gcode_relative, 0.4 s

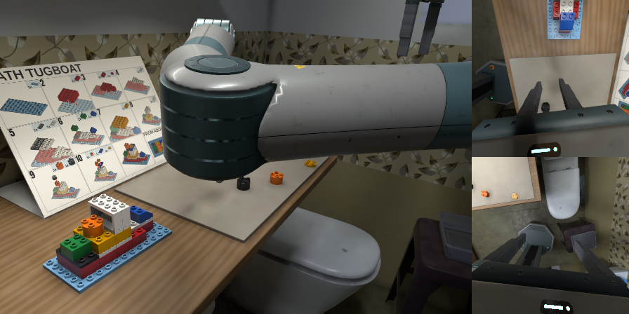R 407 -167 322, 0 0 -100, 0 -100 0, 128. L 537 410 82, 0 1 -100, 93 36 1, 45. Camera 32 829 385, 66 -65 -38, -68 -73 5

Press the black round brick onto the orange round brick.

T1 G91 G1 X0.0 Y-0.4 Z-0.1
T2 G91 G1 X5.7 Y-75.6 Z-15.8 A0.3 B0.1 C2.2 S48.2
